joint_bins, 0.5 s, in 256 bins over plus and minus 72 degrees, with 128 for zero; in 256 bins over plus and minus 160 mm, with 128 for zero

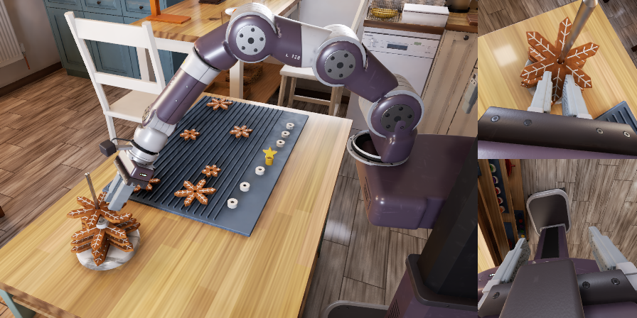R joints -21 -14 16 135 0 43 21, 256 -111 274, 0 0 -100, 0 -100 0, 94. L joints 94 51 13 78 -76 21 -75, -59 771 129, -39 48 -79, 77 64 1, 20. Torso joints 738. Base. Camera -619 405 693, 80 11 -59, 14 -99 1

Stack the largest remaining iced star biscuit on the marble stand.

128 128 128 128 128 128 128 255 128 131 133 124 120 127 136 45 128 128 128 128
